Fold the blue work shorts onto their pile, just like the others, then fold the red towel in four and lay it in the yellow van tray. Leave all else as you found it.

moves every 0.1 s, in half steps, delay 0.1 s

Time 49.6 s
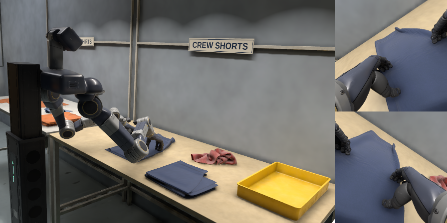C511 R485647670491599514569496572066t515505624i521585625m504588625r487588622l473587609e470613567 L451647703514599492431504427068t515495624i521414625m504412625r488413621l472413610e353621670

Ri500494500m500495500r500495500l500496500 Lt500493500i500505500m500505500r500505500l500504500
Rt500506500i500495500r500495500l500496500 Li500505500m500505500r500505500l500504500
Rt500506500i500495500m500495500r500495500l500496500 Lt499493501i500505500m500505500r500505500l500504500
Ri500495500r500495500l500496500 Li500505500m500505500r500505500l500504500
Rt500506500m500496500r500495500l500496500 Lt499494500i500505500m500505500r500505500l500504500
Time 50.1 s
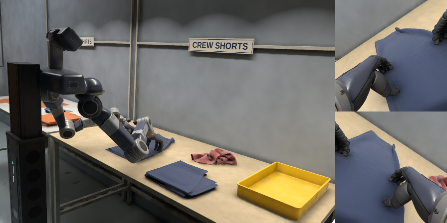C511 R485647671491599514569496572056t515509624i521577625m504583625r487582622l473580609e470613567 L451647703514599492431504427058t516492624i521421625m504417625r488419621l472419609e353621670

Rt500506500i500496500m500496500r500495500l500496500 Li500505500m500505500r500505500l500504500
Ri500496500m500496500r500495500l500496500 Li500505500m500505500r500505500l500504500
Rt499506500i500496500m499496500r500494500l500496500 Lt500494500i500505500m500505500r500505500l500504500
Rt499506500i500496500m499496500r500494500l500496500 Lt500494500i500505500m500505500r500505500l500504500
Ri500496500m500496500r500494500l500496500 Lt500494500i500505500m500505500r500504500l500504500
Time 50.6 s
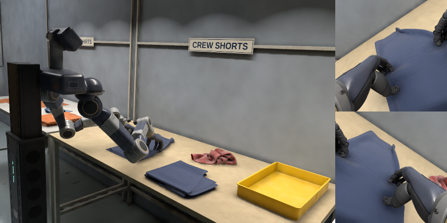C511 R485647671491599514569496572048t516512624i521571625m504579625r488576622l473573609e470613567 L451647703514599492431504427049t515490624i521429625m504422625r488426621l472426609e353621670

Rt500506500i500496500m500496500r500494500l500495500 Lt499493500i500505500m500505500r500505500l500505500
Rt500506500i500496500m500496500r500494499l500495500 Li500505500m500505500r500505500l501505500
Rt500506500i500496500m500496500r500494499l500495500 Lt499493500i500505500m500505500r500505500l501506500
Rt500506500i500496500m500496501r500494500l500495500 Lt499493500i500506500m500505500r500505500l500506500
Rt499506500i500496500m500496501r500495500l500494500 Li500506500m500505500r500505500l500506500
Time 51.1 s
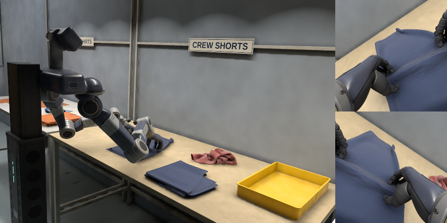C511 R485647671491599514569496572038t516516624i521565625m504574625r487567621l472566609e470613567 L451647703514599492431504427039t515486624i521436626m504428626r488433622l473433609e353621670

Rt499506500i500496500m500496500r500495500l500494500 Lt500493500i500506500m500505500r500505500l500506500
Rt499507500i500496500m500495500r500494500l500494500 Lt500493500i500506500m500505500r500505500l500506500
Rt500507500i500496500m500495500r500494500l500494500 Lt500493500i500506500m500506500r500505500l500506500
Rt500508499i500496500r500494500l500494500 Lt499492500i500507500m500506500r500505500l500506500
Rt500508499i500495500m500496500r500494499l500494500 Lt499492500i500507499m500506500r500505500l500506500
